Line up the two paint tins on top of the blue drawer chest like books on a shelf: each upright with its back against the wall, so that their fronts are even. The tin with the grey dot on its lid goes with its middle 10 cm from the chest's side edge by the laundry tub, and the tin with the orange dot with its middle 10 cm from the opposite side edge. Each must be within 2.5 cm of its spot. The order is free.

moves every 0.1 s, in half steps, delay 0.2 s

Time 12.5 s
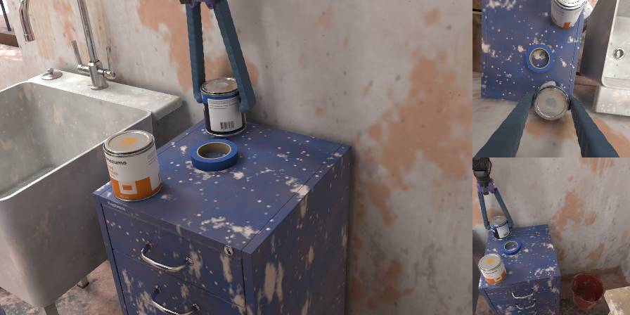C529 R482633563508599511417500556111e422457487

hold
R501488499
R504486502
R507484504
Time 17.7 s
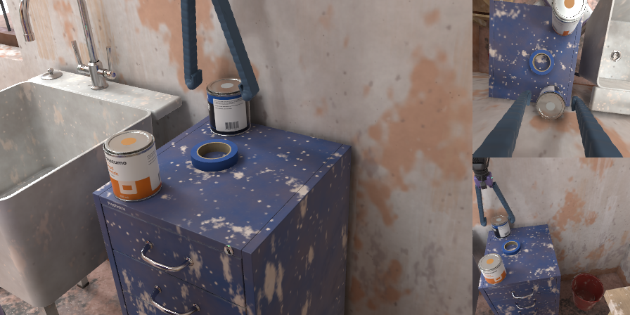C529 R479622558509599512417500556144e418450482

R440474422497500503503
R437488422
R437496422
R436500420
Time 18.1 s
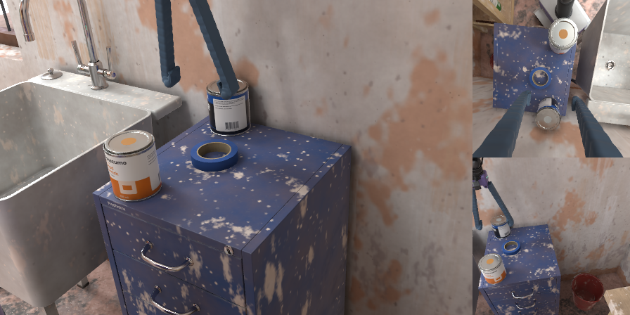C529 R467615542509599513417500556147e409437469

R436498420
R436498420
R437500422
R440500422497500503503
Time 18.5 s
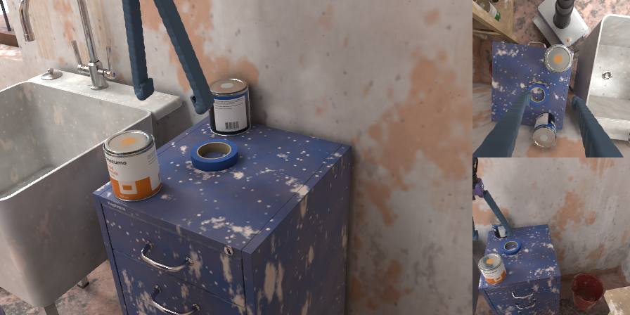C529 R453615525509599513417500556147e400428459

R439498420
R440498425
R445500433
R459500451
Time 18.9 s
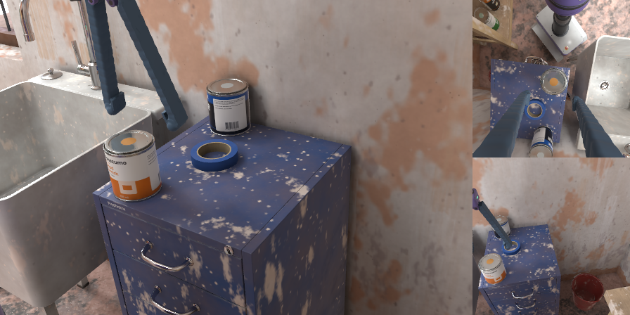C529 R440615508509599513417500556150e392421449

R474498467
R486498483
hold
hold
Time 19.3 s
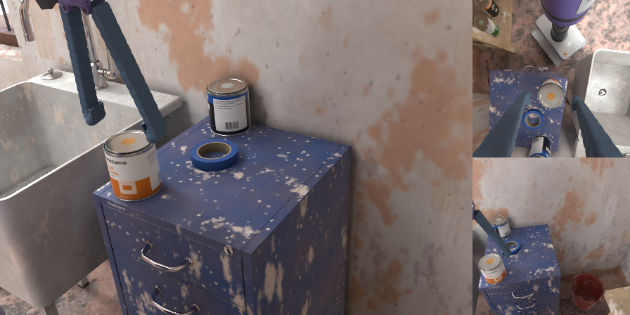C529 R432615498509599513417500556150e387418443

hold
hold
hold
R501498501
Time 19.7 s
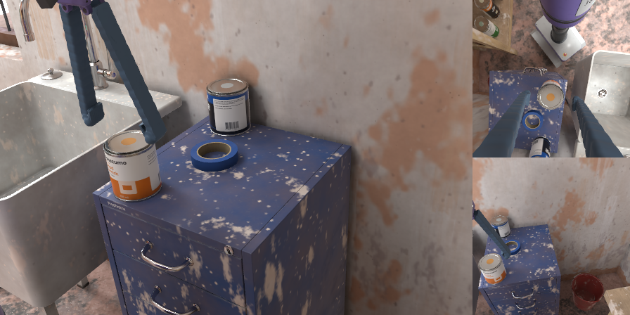C529 R432615498508599512417500556150e387418443

R501500501
hold
hold
hold
R501512499
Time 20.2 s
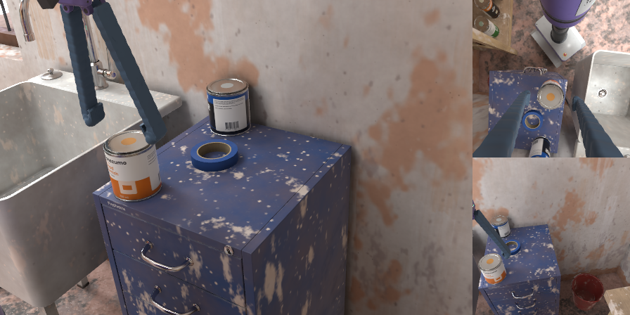C529 R432616498508599511417500556150e388418443

R501528499
R503544500
R501552501
R501556499
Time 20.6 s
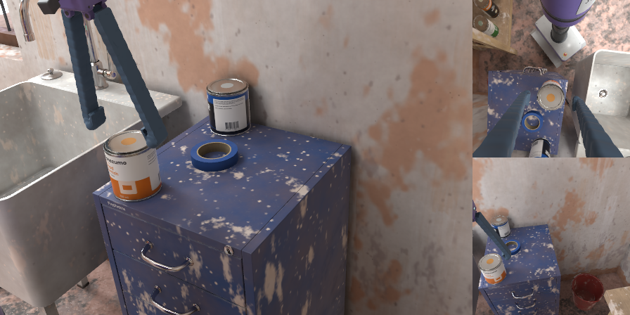C529 R432619498508599511417500556150e390419446

R501554499
R501542499
R503528500
R501512499
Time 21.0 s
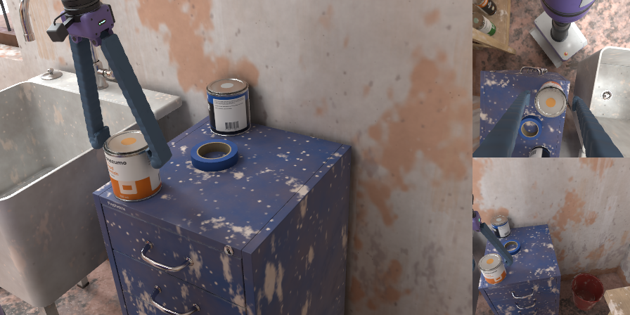C529 R432631499507599511417500556150e398426456

hold
R499498499
R500498500500498500460
R500498500500498500460
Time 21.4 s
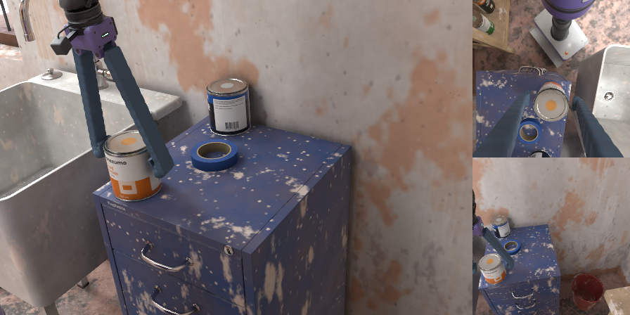C529 R433636499508599512417500556150e401428459

R500496500500500500460
R499496499500500500461
R499498499500500500500
hold
